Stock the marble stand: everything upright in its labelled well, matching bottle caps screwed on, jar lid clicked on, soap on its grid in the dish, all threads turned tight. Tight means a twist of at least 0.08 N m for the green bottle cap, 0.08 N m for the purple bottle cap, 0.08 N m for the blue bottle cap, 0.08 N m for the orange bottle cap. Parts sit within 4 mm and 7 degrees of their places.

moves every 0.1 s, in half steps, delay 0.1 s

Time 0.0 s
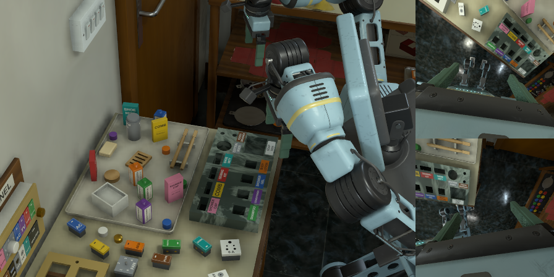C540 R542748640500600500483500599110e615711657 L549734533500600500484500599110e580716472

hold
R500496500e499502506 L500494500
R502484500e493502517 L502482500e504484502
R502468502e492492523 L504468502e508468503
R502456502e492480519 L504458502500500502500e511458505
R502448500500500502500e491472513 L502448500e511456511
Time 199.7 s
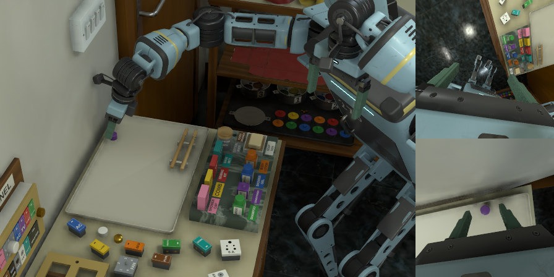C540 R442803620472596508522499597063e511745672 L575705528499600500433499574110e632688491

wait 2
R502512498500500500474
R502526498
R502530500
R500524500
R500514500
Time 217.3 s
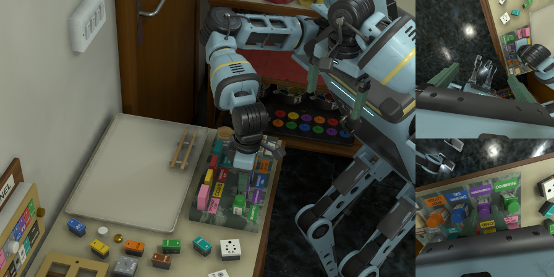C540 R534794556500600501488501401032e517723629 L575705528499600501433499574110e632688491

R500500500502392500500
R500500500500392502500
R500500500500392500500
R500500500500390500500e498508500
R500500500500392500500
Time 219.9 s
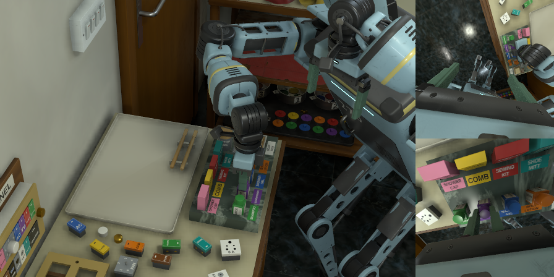C540 R535794556500600501533499595023e515733630 L576705528499600500433499574110e632688491

R500500500500608500500
R500500498500608500500e500488500
R500500498500608500500
R500500500498610500500
R500500500498608500500e502486502
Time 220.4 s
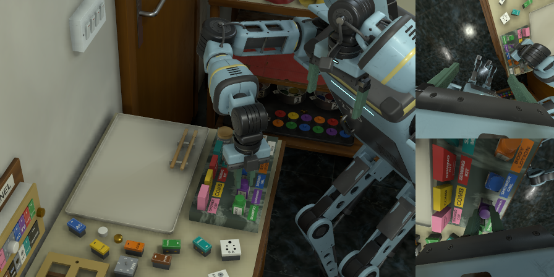C540 R535794556500600501598500521023e515731630 L575705529499600500433499574110e632688491

R500500500500608500500
R500500500500608500500
R500500500500608500500
R500500500500608500500e504486498
R502500498500608500500
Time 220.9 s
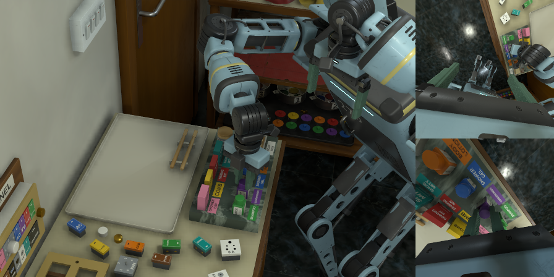C540 R534795556499600501568501427023e516728630 L575705529499600500433499574110e632688491

R502500498500608500500
R500500498498608498500e504482502
R500500498498610498500
R500500498500610500500
R502500498500610500500
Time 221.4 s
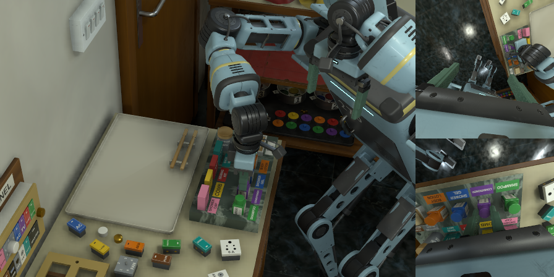C540 R534795556500600502473501404024e517723629 L575705529499600500433499574110e632688491

R502500498498610500500
R500500496498584500500
R500500498500540500500
R498500498500512500500
R498500498500502500504
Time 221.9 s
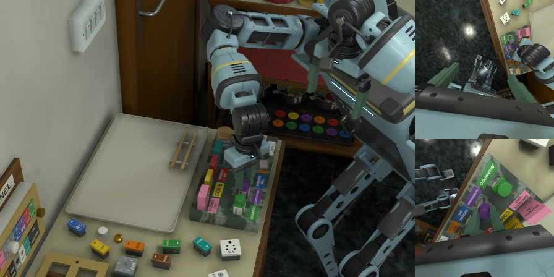C540 R535795556500600502418501443023e518720628 L576705528499600500433499574110e632688491

hold
hold
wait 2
R498500500498500500511
hold
R500500500
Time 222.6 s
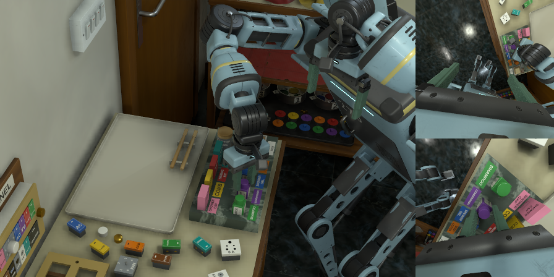C540 R534795556500600501418501443034e518720628 L575705528499600501433499574110e632688491

hold
R500490500
R498474502
R491458513
R481448530
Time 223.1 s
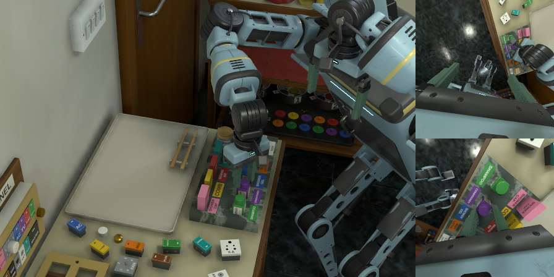C540 R534791556500600501418501443034e518719629 L575705528499600501433499574110e632688491

R465460553502494502500e493472557
R447488579504484504500
R440508590509464509500
R439512584514438517500
R446510571516420525500
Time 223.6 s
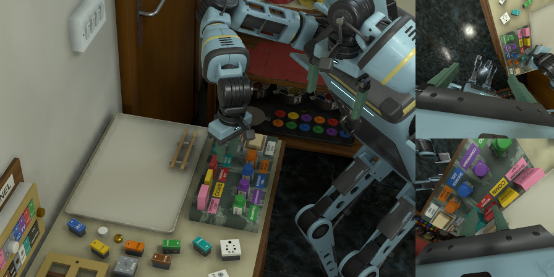C540 R522786575494600505431500428034e516715646 L575705529499600501433499574110e632688491

R453510558515412529500
R458508548511410531500e501494554
R461506540505410532500e502496568
R461504538501408532500e504508590
R463506535495410531500e508524610
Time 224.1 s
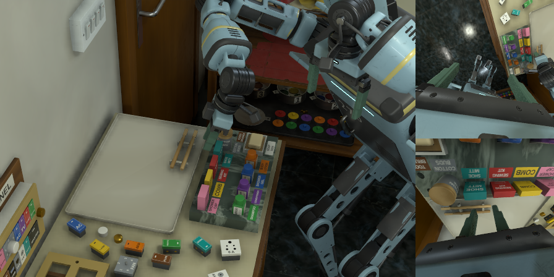C540 R509788589465593496509499400034e515715662 L576705528499600501433499574110e632688491

R469506533488412527500e514554631
R473504531486416525500e525568640
R475506530484422524500e540564627
R478510526484428518500e546554606
R484518524485440513500e544542582
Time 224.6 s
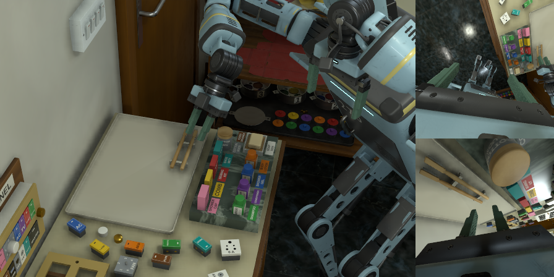C540 R502790598464581454578499437034e521728696 L575705529499600501433499574110e632688491

R488522519485450509500
R491526513486458505500
R491532511490468505500
R495538509494478505500
R497536506496486502500
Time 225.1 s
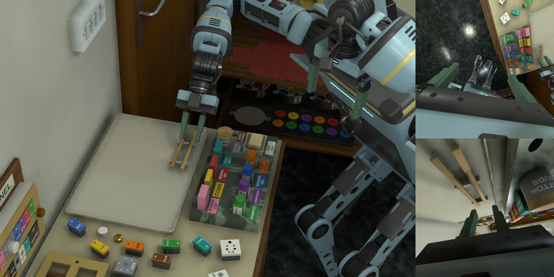C540 R499797602482572433596499473034e529737710 L575705529499600500433499574110e632689491

R498528502
R500516502
hold
R502500500500500500500
hold
hold
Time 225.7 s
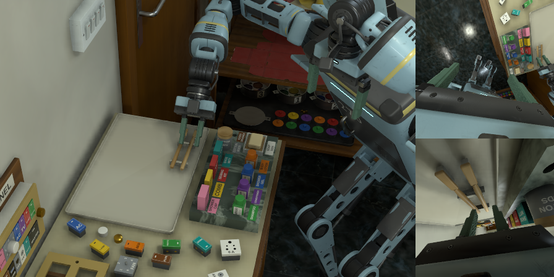C540 R499802603485571432597499477034e529740711 L575705528499600500433499574110e632689491

R500500500500500500485
hold
hold
hold
hold
R500512500
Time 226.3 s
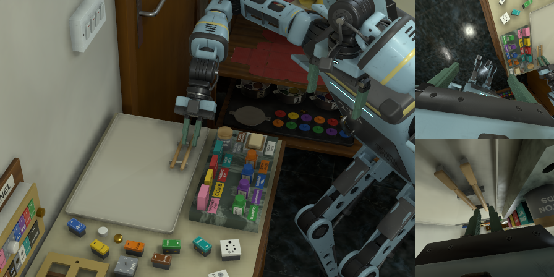C540 R499802603485571432597499477019e529740711 L575705528499600500433499574110e632689491

R500524500500498500500
R500530500
R500526500
R500516500
hold
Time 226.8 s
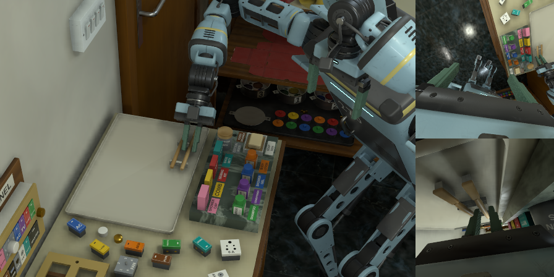C540 R499808603485571431598499478019e528741709 L575705528499600500433499574110e632689491

hold
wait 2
R500500500500500500489
hold
hold
R500500500500500500496
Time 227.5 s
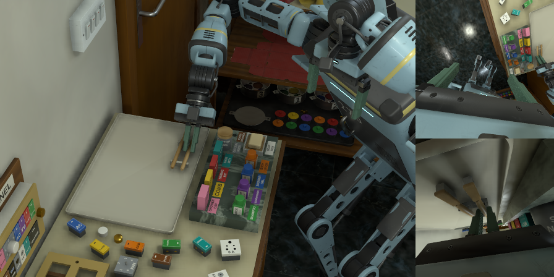C540 R499808603485571432598499478010e528741709 L575705528499600500433499574110e632689491

R500494500
R500482500502502500500
R502466502506506499504
R509450505514516497500
R515442513525530490500
R522448518537542483500
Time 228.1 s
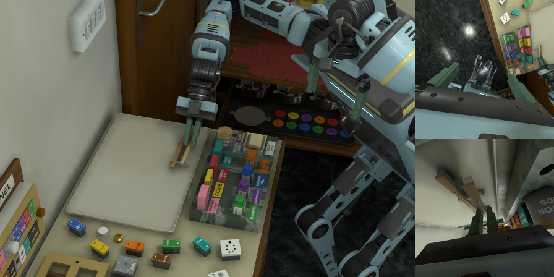C540 R500801603482575436596500472010e529739710 L575705529499600500433499574110e632689491

R530460521546554476500
R538470525549562467500
R545474528551568459500
R551474530546570450500e473446424
R555470527539570442500e483460441
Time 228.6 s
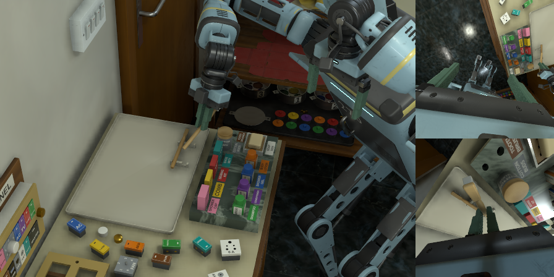C540 R508790610483597483569499427010e521726696 L575705528499600500433499574110e632689491

R558468523532572437500e488480461
R560466517524572434500e495498486
R559464513514570430500e503510516
R555468509504568431500
R549476504496564438500
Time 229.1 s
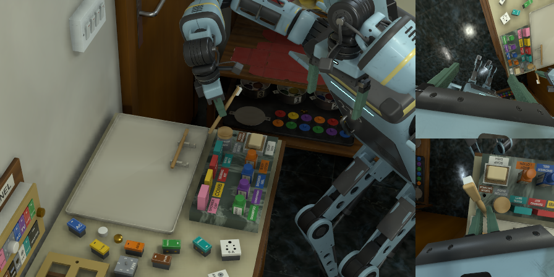C540 R524781616539592503507500400010e519722689 L575706528499600501433499574110e632688491

R538490503492552451500
R522510502493532470500
R510518499497514486500
hold
hold
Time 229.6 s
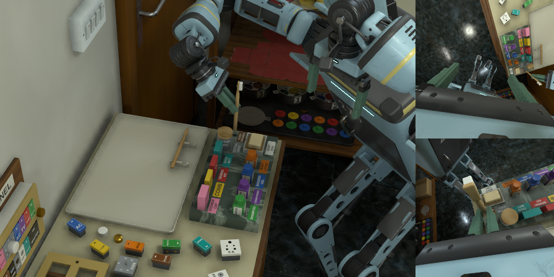C540 R532780616567571478467501405010e523730700 L575705529499600500433499574110e632688491

R500500500500500500500
hold
hold
R498508500
R498516500498502500500
R500518500
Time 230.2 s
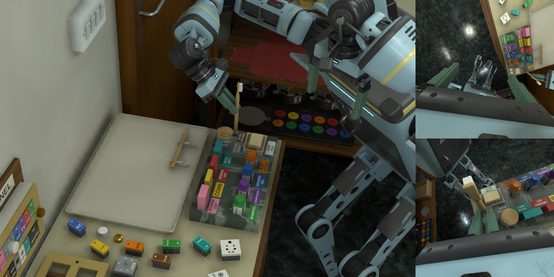C540 R532781616568570478467502406010e523731700 L575705528499600500433499574110e632688491

R500520500
R500526500
R500532500500500502500
R500530500
R500522500
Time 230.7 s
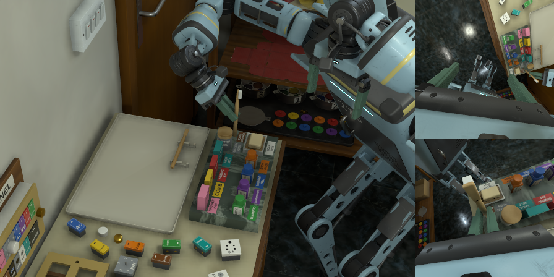C540 R532787616567570477466501406010e522733700 L575705528499600500433499574110e632688491

R498512500
hold
hold
R500500500500500500510
R500500500500500500509
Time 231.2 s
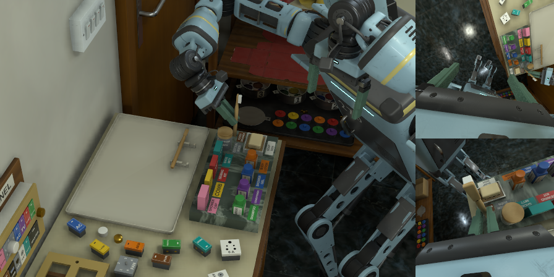C540 R532790616567570476466500406010e522734700 L576705528499600500433499574110e632688491

hold
hold
R494494503500498502500e500488496
R482486506
R468482507503488512500
